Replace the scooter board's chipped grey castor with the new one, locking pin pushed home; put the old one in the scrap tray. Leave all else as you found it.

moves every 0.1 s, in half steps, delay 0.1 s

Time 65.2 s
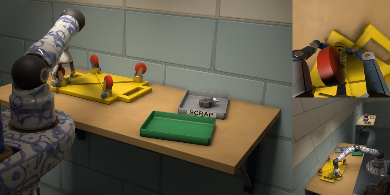C519 R406638697502600502545497589055t500435647i521512647m486510648e434555622

Rt500524498i497499499m510491493
Rt500527498i495497499m508488494
Rt500510501i507504500m496499498
Rt500505504i510503500m491501499
Rt500508504i510501498m490500498
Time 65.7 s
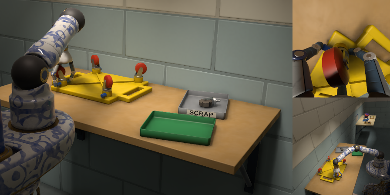C519 R405638697502600503545497589056t500442647i524517647m484514647e434555622

Rt500508504i511503499m490500499
Rt500501503i507504500m489506501
Rt500491500i503504501m492508502
Rt500479496i500502501m496506502
Rt500476494
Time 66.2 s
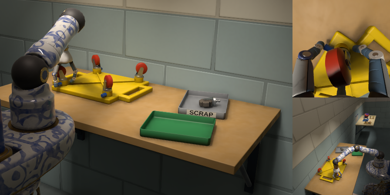C519 R406638697501600502545497589076t500439651i535521647m470519648e434555622

Rt500486497i500499500m499500500
Rt500493499m499499499
Rt500496500m499498499
Rt500494499m499499499
Ri501500499
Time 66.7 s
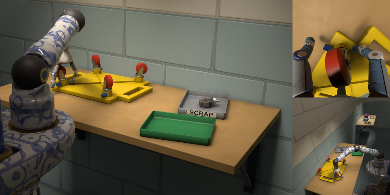C519 R406638697501600502545497589091t500416647i535521647m468519647e434555622

R500496500t500498499
R500480500i501500500
R500460500
R501434498
R500416493e500468486
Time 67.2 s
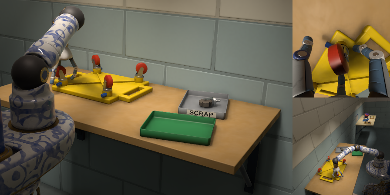C519 R406632697501600502545497589094t500414646i536521647m468519647e433553621

R500406481
R500406467
R499416454
R500430450
R500452460
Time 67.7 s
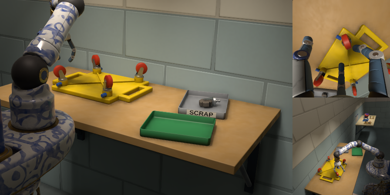C519 R406607688502600503545497589094t500414646i536521647m468519647e436537611

R500468474
R500486488
R501496496
hold
hold
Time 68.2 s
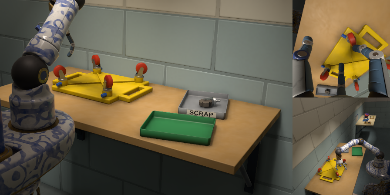C519 R406603684502600502545497589094t500414646i536521647m468519647e436533608

hold
hold
hold
hold
hold
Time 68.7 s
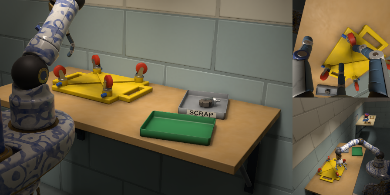C519 R406603684502600502545497589094t500414646i536521647m468519647e436533608

done
